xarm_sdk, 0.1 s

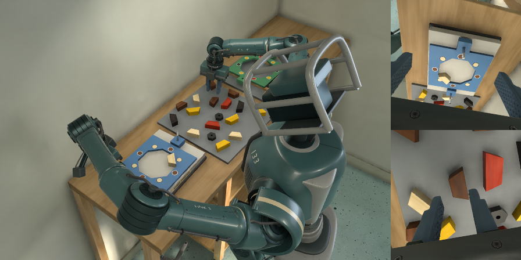R 434 -494 88, 1 1 -100, -100 5 0, 35. L 510 157 255, -7 -28 -96, 97 -26 0, 110. Base. Camera 6 758 1139, 27 -66 -70, -93 -38 0
right.set_servo_cartesian([433.7, -494.0, 87.8, -179.7, 0.6, -92.8])
right.set_gripper_position(268)
left.set_servo_cartesian([509.9, 157.2, 255.2, -180.0, 16.7, 75.1])
left.set_gripper_position(850)
base.move(0.0, 0.0, 0.0)

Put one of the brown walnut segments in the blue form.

right.set_servo_cartesian([433.0, -492.8, 82.8, -179.7, 0.5, -92.8])
left.set_servo_cartesian([510.0, 157.1, 255.1, -180.0, 16.7, 75.1])
base.move(0.1, -0.1, 0.0)
